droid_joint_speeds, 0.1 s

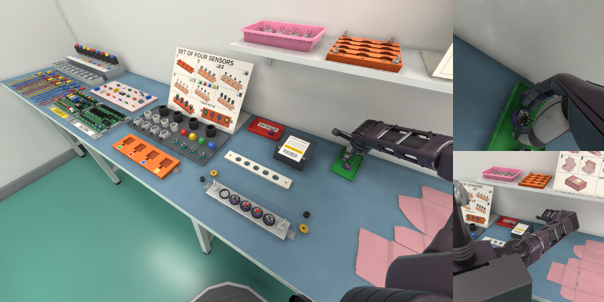R joints 99 74 -126 74 59 -50 80, 474 -572 22, 0 0 -100, 50 -87 0, 31, tips 13 18 104, 20 62 106, 5 61 105, -9 34 55, -18 33 50. Torso joints 597. Base. Head -12 46. Camera 130 -20 519, 68 -14 -72, -21 -98 0

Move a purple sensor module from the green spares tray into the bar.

[0.00, 0.00, 0.00, 0.00, 0.00, 0.00, 0.00, 0.61, 0.000, 0.000, 0.000, 0.000, 0.000, 0.000, 0.000, 0.000, 0.000, 0.000, 0.000, 0.000, 0.000, 0.000, 0.000, 0.000, 0.000, 0.000, 0.00, 0.00, 0.00]
